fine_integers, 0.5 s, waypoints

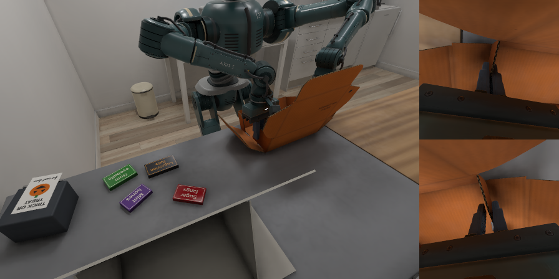R 455 -134 52, 7 2 -100, 7 -100 -2, 13. L 456 107 52, 6 -3 -100, -7 -100 2, 2. Base. Camera 903 -503 489, -72 30 -63, 42 91 -5
45463,-13449,5213,-31185,-1038,-1067,1323,45614,10733,5193,31151,-1063,996,216,0,0,0

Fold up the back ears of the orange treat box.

45514,-14062,5220,-30650,-3233,-1041,1318,45708,11380,5119,30666,-3240,1093,29,3,17,4
